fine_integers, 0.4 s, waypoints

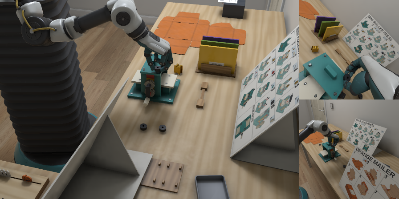R 542 -411 136, -1 0 -100, 100 -1 -1, 15, tips 15 30 124, 24 60 125, 6 60 125, -9 41 58, -21 40 52. Base. Camera 521 -1348 720, -1 79 -61, 100 0 -1
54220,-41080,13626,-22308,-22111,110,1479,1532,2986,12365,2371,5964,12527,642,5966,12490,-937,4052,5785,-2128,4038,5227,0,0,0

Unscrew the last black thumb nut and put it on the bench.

54207,-41118,13631,-12388,-28804,42,50,1634,4536,11890,2185,5020,12208,598,5012,12083,-943,4073,5764,-2085,4006,5267,-22,-4,-8
